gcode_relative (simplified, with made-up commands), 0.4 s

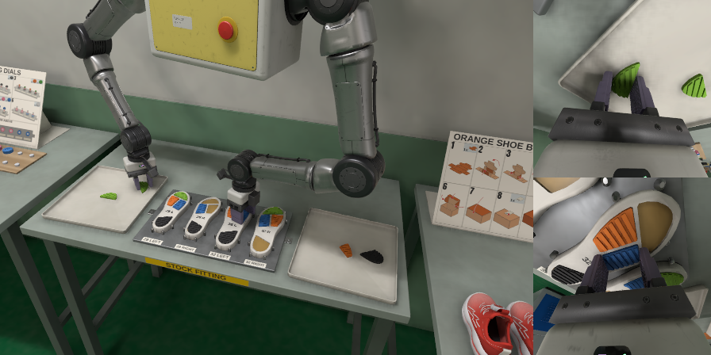R 33 -34 43, 0 1 -100, 100 -10 0, 51. L 20 360 19, 0 0 -100, -84 54 0, 31. Base. Camera -726 -483 767, 74 37 -55, 47 -88 5

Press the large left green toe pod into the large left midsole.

T1 G91 G1 X-0.1 Y-0.2 Z6.0 A-0.2 B-0.1 C0.4 S65.9
T2 G91 G1 X0.0 Y0.0 Z0.0 A0.0 B0.0 C0.0 S18.4
